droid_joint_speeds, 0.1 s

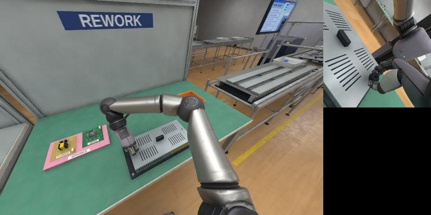R joints 110 25 73 87 -43 -107 -128, 404 -46 875, 0 0 -100, -99 -16 0, 17, tips 12 25 104, 20 55 105, 5 55 104, -9 36 47. Torso joints 622. Base. Camera 127 -41 1305, 68 -36 -63, -47 -88 0

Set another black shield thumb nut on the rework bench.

[0.00, 0.00, 0.00, 0.00, 0.00, 0.00, 0.00, 0.97, 0.000, 0.000, 0.000, 0.000, 0.000, 0.000, 0.000, 0.000, 0.000, 0.000, 0.000, 0.000, 0.000, 0.000, 0.000, 0.00]
